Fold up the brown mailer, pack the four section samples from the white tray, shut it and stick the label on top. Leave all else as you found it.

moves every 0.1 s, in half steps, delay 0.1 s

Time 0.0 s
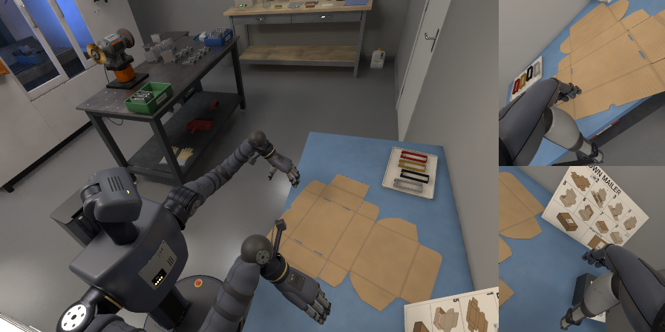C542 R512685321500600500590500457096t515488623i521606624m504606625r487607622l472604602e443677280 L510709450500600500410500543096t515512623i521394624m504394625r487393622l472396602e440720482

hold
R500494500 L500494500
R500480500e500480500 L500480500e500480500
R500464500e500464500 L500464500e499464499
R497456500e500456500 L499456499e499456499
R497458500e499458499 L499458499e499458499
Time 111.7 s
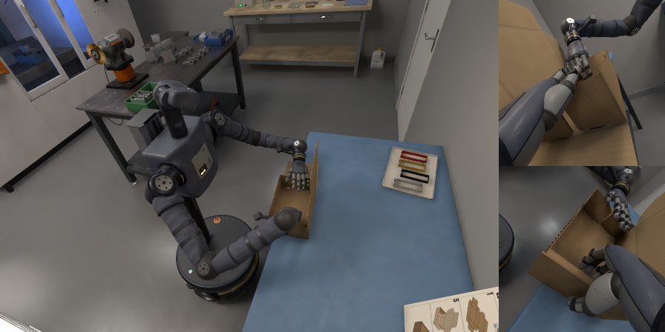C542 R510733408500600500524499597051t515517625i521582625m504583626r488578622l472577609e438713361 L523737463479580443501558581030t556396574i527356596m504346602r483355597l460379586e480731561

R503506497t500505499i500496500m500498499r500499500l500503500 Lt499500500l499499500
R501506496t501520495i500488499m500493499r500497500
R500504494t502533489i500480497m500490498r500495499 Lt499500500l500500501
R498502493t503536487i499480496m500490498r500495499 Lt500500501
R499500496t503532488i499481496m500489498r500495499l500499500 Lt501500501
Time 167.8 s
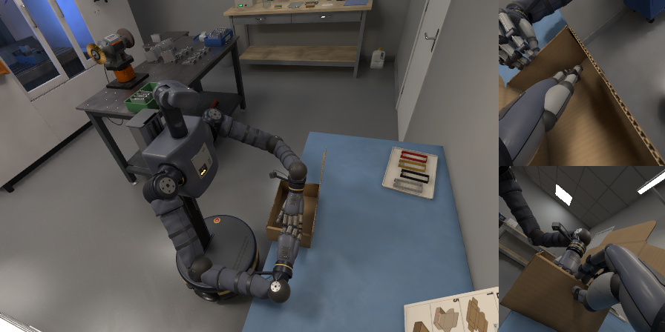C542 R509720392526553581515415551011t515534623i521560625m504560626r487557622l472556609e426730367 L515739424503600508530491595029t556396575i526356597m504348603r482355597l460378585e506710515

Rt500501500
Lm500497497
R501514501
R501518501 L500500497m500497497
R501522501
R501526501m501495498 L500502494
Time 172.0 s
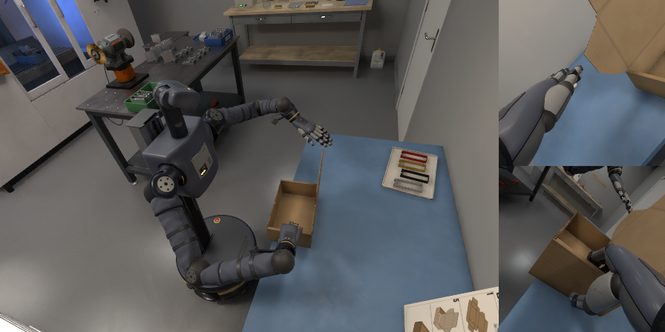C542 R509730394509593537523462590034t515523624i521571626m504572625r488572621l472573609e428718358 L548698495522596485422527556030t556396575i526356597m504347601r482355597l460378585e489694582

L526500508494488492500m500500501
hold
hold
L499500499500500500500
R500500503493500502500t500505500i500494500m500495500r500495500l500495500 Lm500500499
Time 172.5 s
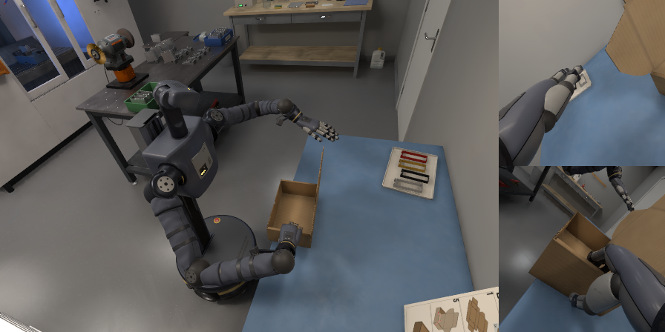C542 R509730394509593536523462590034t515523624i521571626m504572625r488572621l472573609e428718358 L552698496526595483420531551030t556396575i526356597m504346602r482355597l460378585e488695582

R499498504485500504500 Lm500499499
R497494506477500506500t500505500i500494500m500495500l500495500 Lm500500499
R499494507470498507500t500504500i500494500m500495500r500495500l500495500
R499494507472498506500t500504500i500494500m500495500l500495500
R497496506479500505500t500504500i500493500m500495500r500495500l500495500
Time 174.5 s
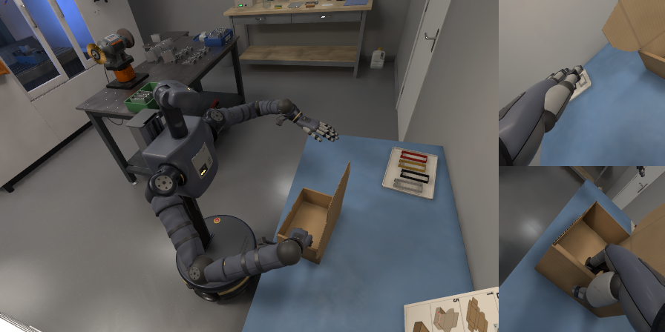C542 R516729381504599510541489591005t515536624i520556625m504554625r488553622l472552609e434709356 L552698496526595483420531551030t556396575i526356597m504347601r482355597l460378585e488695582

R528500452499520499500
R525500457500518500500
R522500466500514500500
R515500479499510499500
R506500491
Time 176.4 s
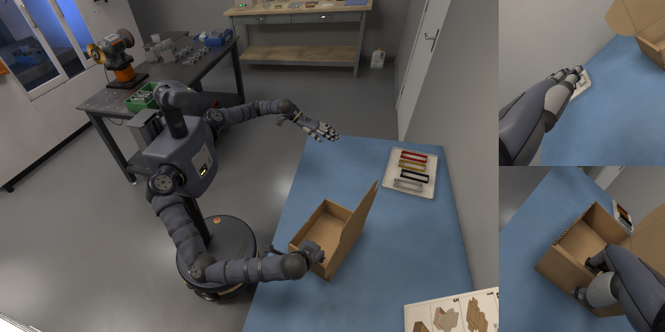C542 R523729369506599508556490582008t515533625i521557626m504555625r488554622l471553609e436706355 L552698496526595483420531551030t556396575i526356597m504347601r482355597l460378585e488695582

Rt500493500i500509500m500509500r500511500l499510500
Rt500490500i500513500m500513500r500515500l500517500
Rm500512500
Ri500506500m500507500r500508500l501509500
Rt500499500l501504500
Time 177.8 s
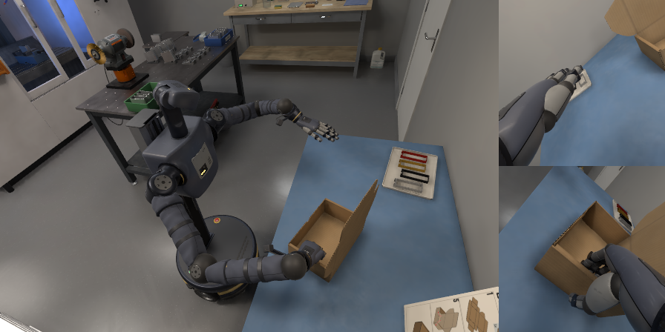C542 R523727369506599509556490582034t515523625i521571626m504571625r488572622l472573609e437705355 L552698496526595483420531551030t556396575i526356597m504347601r482355597l460378585e488695582

R500412500
R475400503
R428398505
R411416511503502503500e446482461
R431448525506508506500e456494474
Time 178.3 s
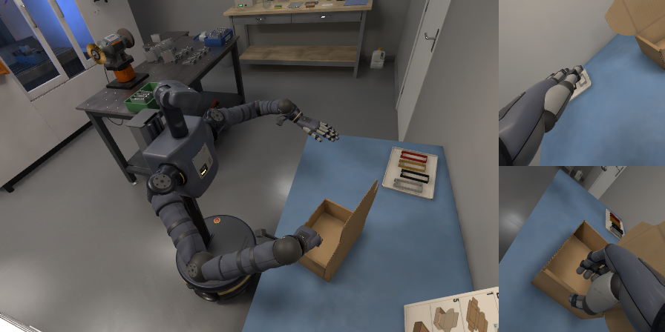C542 R514702370507599508556490582034t515523625i521571626m504571625r488572622l472573609e432697349 L552698496526595483420531551030t556396575i526356597m504347601r482355597l460378585e489695582

R455472535513518510500
R468480539521528515500
R471482536529536519500
R471482536534546522500
R472484534539554526500
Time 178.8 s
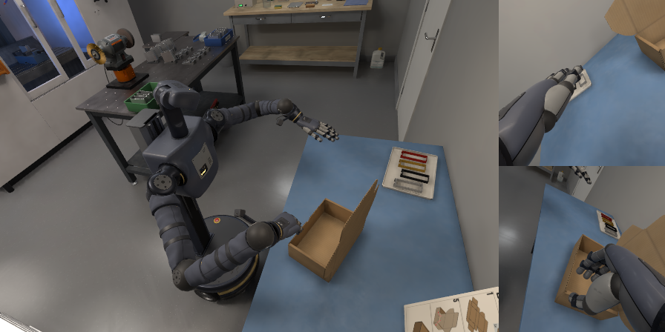C542 R502694380498597525576485563034t515523625i521571626m504571625r488572622l472573609e423700346 L552698496526595483420531551030t556396575i526356597m504347601r482355597l460378585e489695582

R472486534544558529500
R475488534547564532500
R476490533549568533500
R476492533551568533500
R478492531551568533500
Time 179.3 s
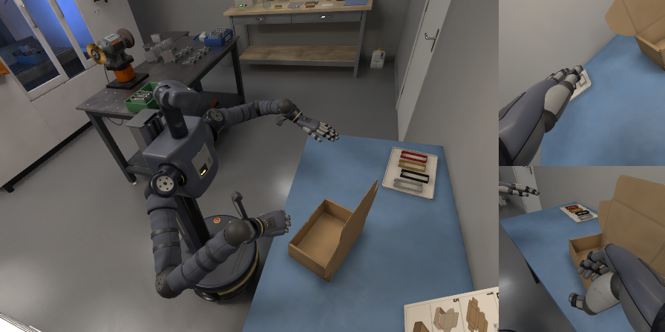C542 R495690391501576565600496504034t515523625i521571626m504571625r488572622l472573609e406703343 L552698496526595483420531551030t556396575i526356597m504347601r482355597l460378585e489695582

R479492530549566533500
R481494531547564532500
R482496530544560529500
R482496527540554528500
R483494523533546524500
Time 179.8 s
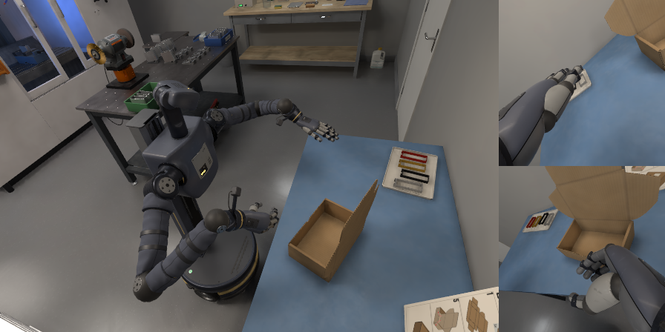C542 R491688400526549583585530456034t515523625i521571626m504571625r488572622l472573609e395699341 L552698496526595483420531551030t556396575i526356597m504347601r482355597l460378585e489695582

R486496520527536518500
R492496514519524512500
R496498507510512507500
hold
hold
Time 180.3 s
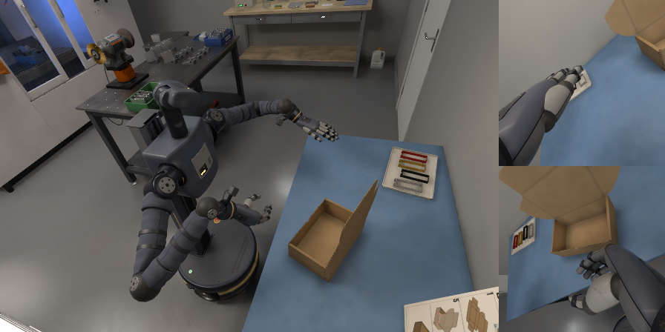C542 R489686404544536582563552443034t515523625i521571626m504571625r488572622l472573609e394697340 L552698496526595483420531551030t556396575i526356597m504347601r482355597l460378585e489695582

hold
Lt503502501i500502502m500500501
Lt519519511i499510511m500506507r500509508l500501502
Lt521547529i499520518m501522516r502546523l502520515
Lt500576544i498528521m502533520r506590506l511562514
Lt457590540i498526517m502539516r507590466l518579485
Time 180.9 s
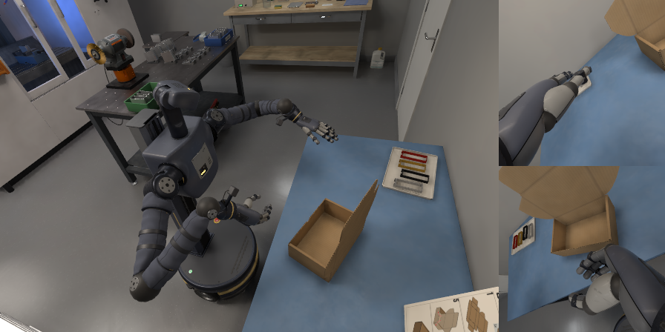C542 R489686404544536582563552443034t515523625i521571626m504571625r488572622l472573609e394697340 L552698496526595483420531551044t576425594i525370611m505361614r483383616l461389595e489695582

Lt445572522i499518510r505557450l514559462
Lt458543505i499510505l511523464
Lt482520497r501502489l505501483
Lt489507498m500501500r500500494l502500493
Ll501500496 B502500503
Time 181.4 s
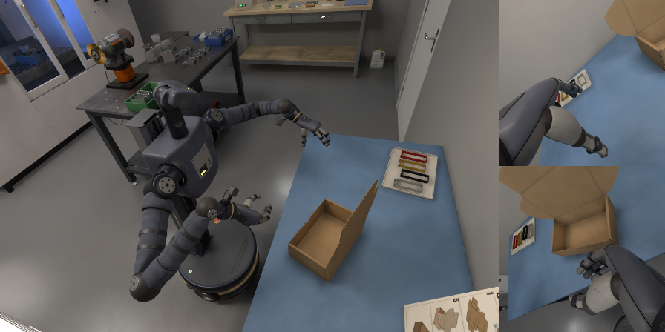C542 R489686404544536582563552443034t515523625i521571626m504571625r488572622l472573609e394697340 L552698496526595483420531551096t522511624i524394624m507393626r490460570l479461563e489695582

Lr500500498l500500498 B506500512
Lr500500499l500500499 B513500526
L503502503r500500499 B520501540
B526501552
R506500503 L503504503 B531502560
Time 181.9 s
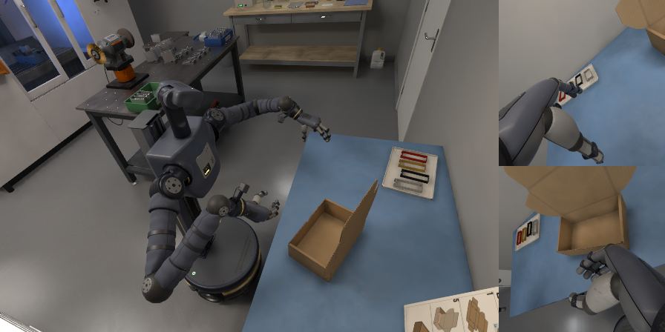C542 R501686411537536586568552449034t515523625i521571626m504571625r488572622l472573609e418697338 L555697508528595486416531544096t515512623i523395624m506394626r490460566l479461560e484695590

R503500503 B534502567
L500500503 B536502572
L500500503 B538503573
B538503574
B536502569
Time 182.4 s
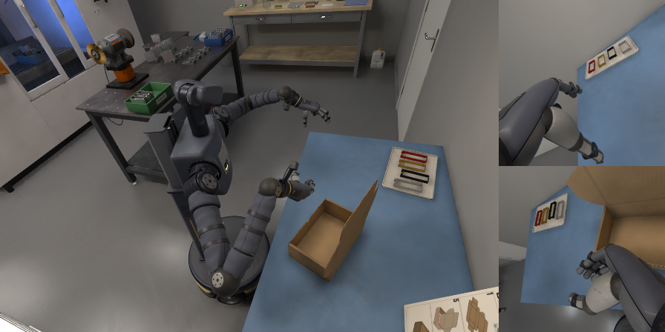C542 R531686434515536592579552467034t515523625i521571626m504571625r488572622l472573609e463698342 L561698541530595493408531523096t515512623i523395624m506394626r490460566l479461559e473695602

B532502562
B528502555
B523501545
L499498499 B517501531
B510501519
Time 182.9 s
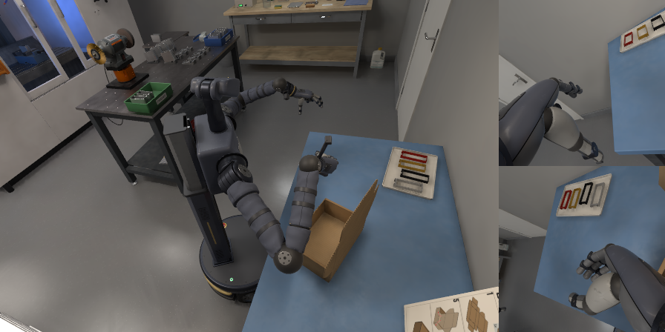C542 R556686463493536593584552486034t515523625i521571626m504571625r488572622l472573609e512698359 L559698575531595500405531500096t515512623i523395624m506394626r490460566l479461559e458695613

R497498494 L499498496 B504500506
L499498496 B500500493
B499500483
B500500473
R501502499 L503500497 B500500463
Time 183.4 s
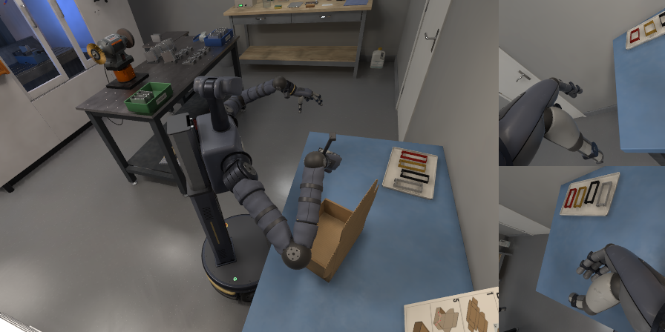C542 R557686462494536593584552485034t515523625i521571626m504571625r488572622l472573609e509697356 L561698573531595500405531501096t515512623i523395624m506394626r490460566l479461559e464695612

R500502497 B500500454
B500500446
B500500439
L501500499 B500500433
L501500499 B500500428
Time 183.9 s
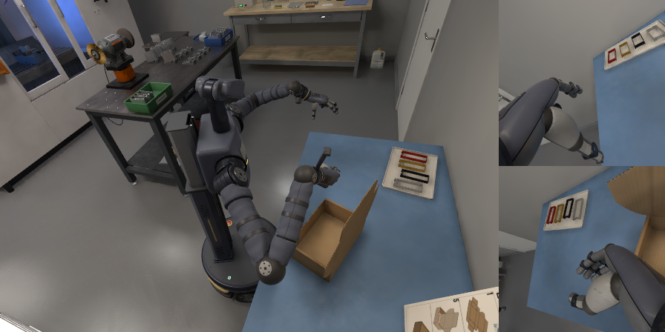C542 R551686439513536592579552469034t515523625i521571626m504571625r488572622l472573609e482697344 L578698547530595493407531520096t515512623i523395624m506394626r490460566l479461559e493695604

B500500424
R499498499 L499498499 B500500421
B500500420
R499500499 B500500421
B500500423
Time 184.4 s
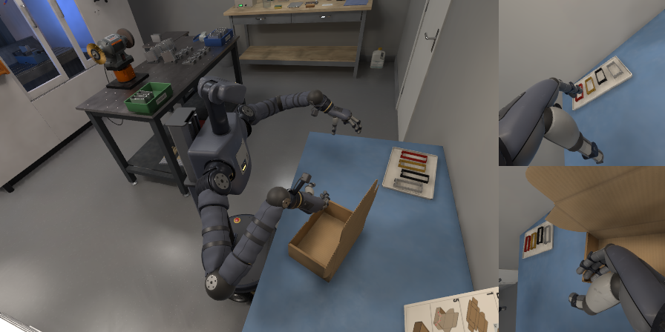C542 R536686407539536585567552447034t515523625i521571626m504571625r488572622l472573609e440697338 L593698503527595485417531546096t515512623i523395624m506394626r490460566l479461559e528695582

B500500426
B500500430
B500500436
B500500442
R501498501 L500500503 B500500450
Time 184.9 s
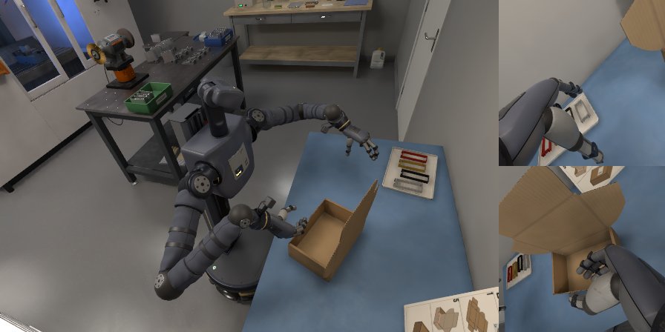C542 R514686384560536571551552431034t515523625i521571626m504571625r488572622l472573609e405697342 L595698461522595478432531567096t515512623i523395624m506394626r490460566l479461559e552695556

B500500459
R501500501 B500500469
B500500479
R501500501 L500500503 B500500489
R503500503 L501500504
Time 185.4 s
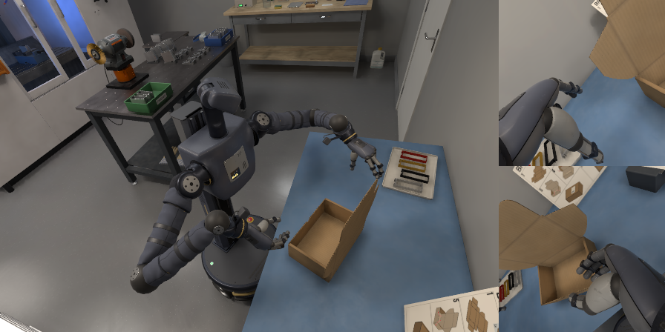C542 R502686376569536563541552425034t515523625i521571626m504571625r488572622l472573609e391697347 L592698442519595476441531575096t515512623i523395624m506394626r490460566l479461559e560695544

hold
hold
hold
hold
L520508508501494501500t500492501i500511501m500508500
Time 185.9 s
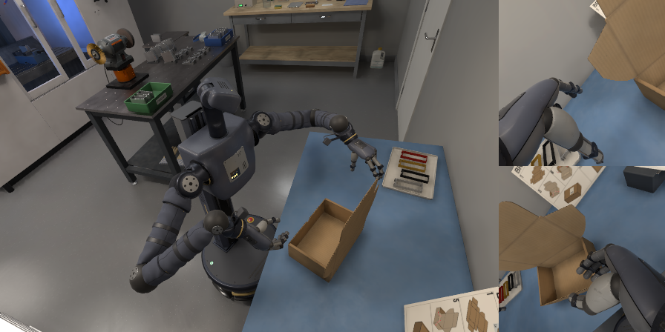C542 R502686376569536563541552425034t515523625i521571626m504571625r488572622l472573609e392697347 L592698442519595476441531575096t515512623i523395624m506394626r490460566l479461559e560695544

L543518516501490501500t500489501i500514501m500512500
L558522523503486503500t500488501i500513500m500511500
L567524526503484503500t500488500i500511500m500511500
L573526529503482503500t500488500i500512500m500512500
L577528530504480504500t500488500i500512500m500512500
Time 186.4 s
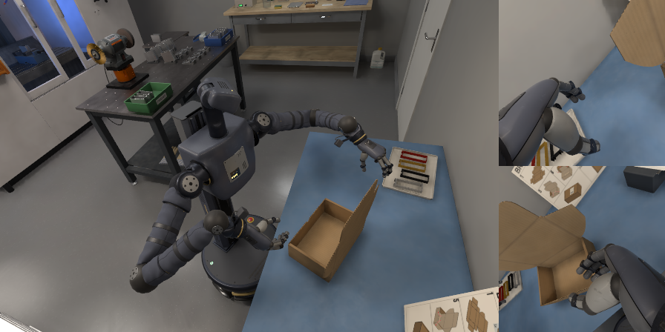C542 R502686376569536563541552425034t515523625i521571626m504571625r488572622l472573609e392697346 L608704449519596481431528567066t515494624i523415626m506411626r490460566l479461559e559696545

L578528531504480504500t500488500i500511500m500512500
L577530530503480503500t500489500i500505500m500512500
L575532529503480503500t500491500i500505500m500505500
L570532526503482503500t500498500i500504500m500506500
L560530522503484503500t500498500
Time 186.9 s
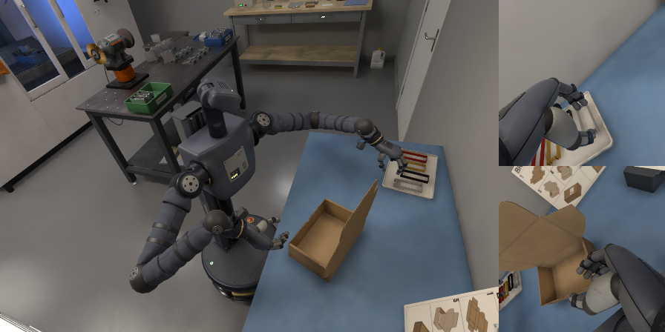C542 R502686376569536563541552425034t515523625i521571626m504571625r488572622l472573609e392697347 L629712457518597487419522554039t515480625i523427625m506425626r490460566l479461559e561698541

L550532521503486500500t500496499m500505499r500500499
L536532515503490500500t500498500m500501500r500499500
L521534510r500499500
L510534504500498500500
L501538501
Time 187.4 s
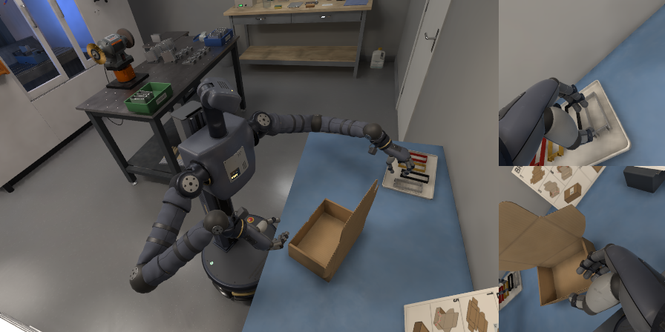C542 R502686376569536563541552425034t515523625i521571626m504571625r488572622l472573609e392697347 L637722461518598490414520548035t515478624i523428625m506428626r490459566l479461559e561701539

L500536500
L500530500r500501500
L499516499
hold
hold
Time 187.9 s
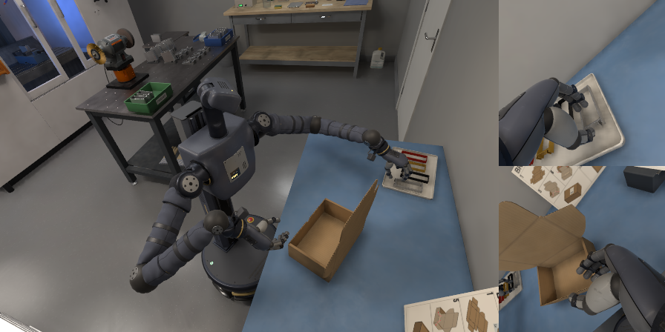C542 R502686376569536563541552425034t515523625i521571626m504571625r488572622l472573609e392697347 L637728461518598490414520547035t515478625i523428625m506428626r490460566l479461559e560703539

L500500500
L501502501t500495500i500504500m500505500
L503514503500498500500i500505500m500506500
L501524504500496500500t500495500i500505500m500506500
L500532503500496500500t500495500i500505500m500506500
L501530501t500495500i500505500m500506500
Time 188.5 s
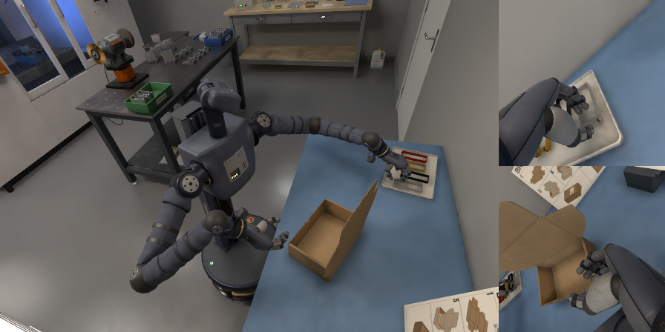C542 R502686376569536563541552425034t515523625i521571626m504571625r488572622l472573609e392697347 L638733461518598490413521546023t515473625i523434626m506435626r490460566l479461559e559704540

L500520500t500495500i500505500m500506500
L500508500t500496500i500505500m500506500
L499504501t500495500i500506500m500506500
Lt500495500i500506500m500506500
L501506501t500495500i500506500m500506500
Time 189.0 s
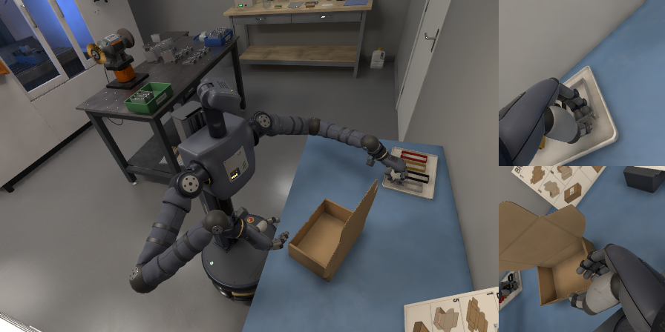C542 R502686376569536563541552425034t515523625i521571626m504571625r488572622l472573609e392697347 L637735461518598490413521546007t515465625i523443626m506444626r490460566l479461559e558705540

L503508500t500495500i500506500m500505500
Lt499498500i500505499m500503499
Lt500493497i499503498m499504497r500500499l500500499
Lt501485494i498506497m499508495r500500497l500500497
Lt502479491i498508496m499510494
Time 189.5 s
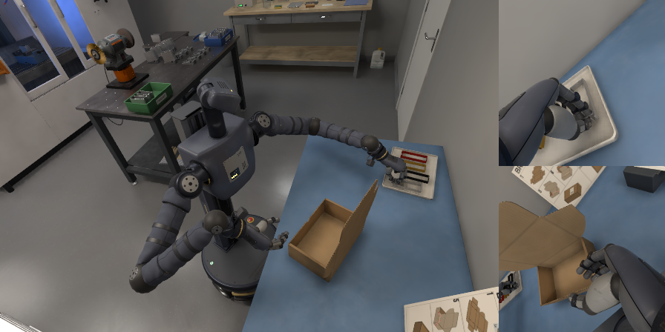C542 R502686376569536563541552425034t515523625i521571626m504571625r488572622l472573609e392697347 L638736461518598490413521546000t515461624i523447625m506448625r490460565l479461558e558705540

Lt502481492i498509496r500500497l501499497
Li498510496m499510495r500500497l501499498
L500500500l501499498
L500482500r500500497l500500498e504486504
L500460500
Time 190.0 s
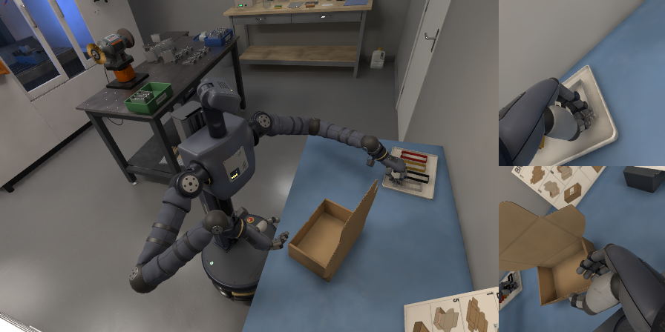C542 R502686376569536563541552425034t515523625i521571626m504571625r488572622l472573609e392697347 L638735461518598491413520546000t516460623i523447625m506448625r490460561l479460555e559704540

L494444500r500499497l500500498
L489440500
L487442499
L487452499r500499498l500499498
L493472499
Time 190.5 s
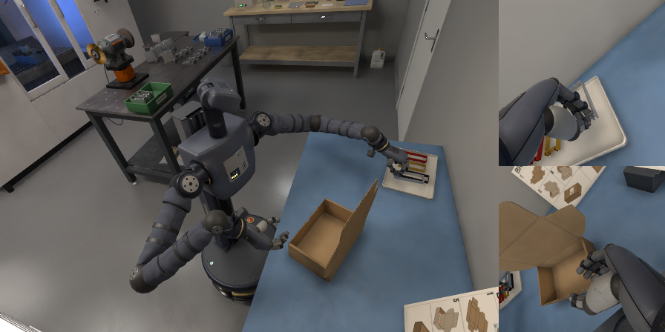C542 R502686376569536563541552425034t515523625i521571626m504571625r488572622l472573609e392697346 L635720461518598490413521545000t516460623i523447625m506448625r490459558l479459552e561700540

hold
Lr499498499
L500500500
L492496500500504500500
L455486498500524500500
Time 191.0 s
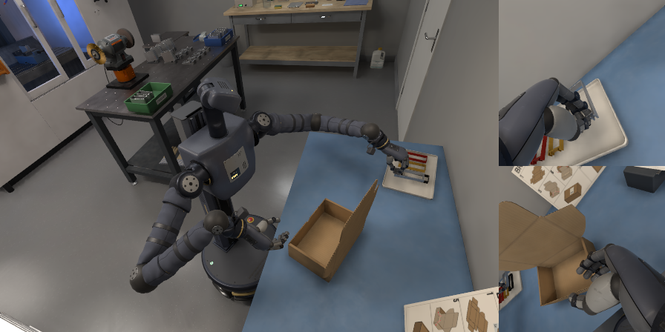C542 R502686376569536563541552425034t515523625i521571626m504571625r488572622l472573609e392697346 L634719461518598490414520546000t516460623i523447625m506448625r490457556l478459551e560699541

L414476497500544500500
L384468496500560500500
L371464489500570500500
L375468473499572501500
L388474455499574501500
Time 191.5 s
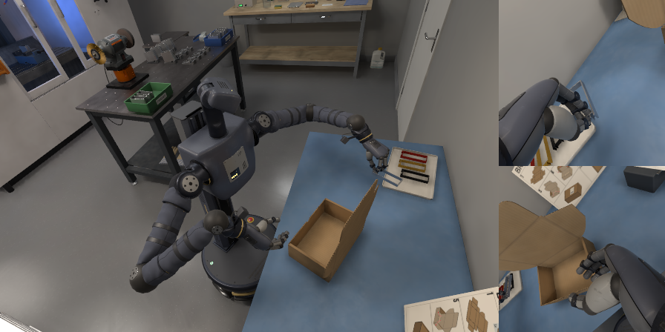C542 R502686376569536563541552425034t515523625i521571626m504571625r488572622l472573609e392697346 L608712459512598484446521581000t516460623i523447625m506448625r490457556l478459551e555693554

L404478432499576501500
L414482416500576503500
L414486405500574503500
L411488397499572501500
L408492394499566501500
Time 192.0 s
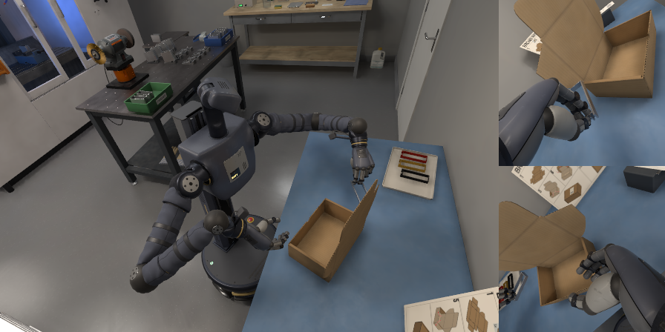C542 R502686376569536563541552425034t515523625i521571626m504571625r488572622l472573609e392697346 L579707435497598480517521596000t516460623i523447625m506448625r490457556l478459551e563700533

L407494390500556500500e524510375
L406504373500542500500
L410516357500532500500
L422528362500524500500
L439538385497514500500t501482493l500499500
